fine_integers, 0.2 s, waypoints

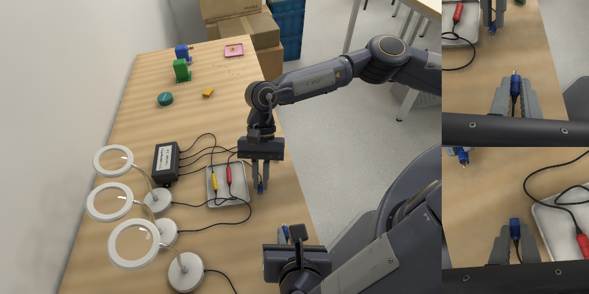R 387 340 29, -37 42 -83, 77 63 -2, 12. L 252 397 41, 61 -50 -62, -67 -74 -7, 12. Camera 128 578 576, 59 -33 -74, -62 -77 -15
38656,33991,2913,-11144,-23286,-3119,1247,25238,39740,4094,24214,-9875,12131,1246

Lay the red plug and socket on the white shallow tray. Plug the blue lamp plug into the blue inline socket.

38663,34023,3975,-11749,-22339,-2922,48,26442,39912,5557,23603,-11921,13153,0
